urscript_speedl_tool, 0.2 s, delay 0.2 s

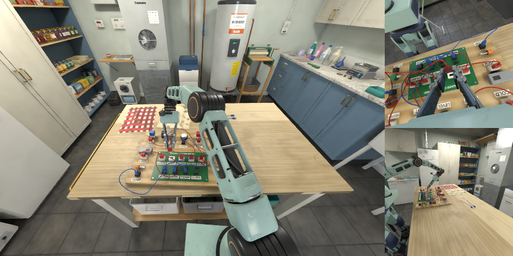R -121 538 447, -1 76 -64, -100 1 3, 21. Base. Camera 673, 0 68 74, 100 0 0

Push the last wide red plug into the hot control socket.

speedl(in_tool([-0.014, 0.000, 0.013, 0.00, 0.00, 0.00]), a=5)
rq_move(255)
set_base([0.000, 0.000, 0.00])
